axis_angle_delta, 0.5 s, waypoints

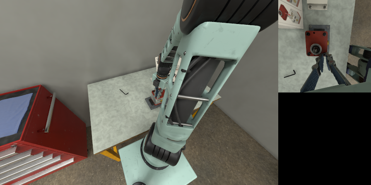R 324 -181 134, 0 0 -100, -96 -28 0, 10. Base. Camera -9 105 661, 59 -25 -76, -39 -92 0

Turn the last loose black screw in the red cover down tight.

position: -0.2 -0.2 0.0; rotation: -0.01 -0.02 1.00 23.7; gripper: 2.6
base: 0.0 0.0 0.0
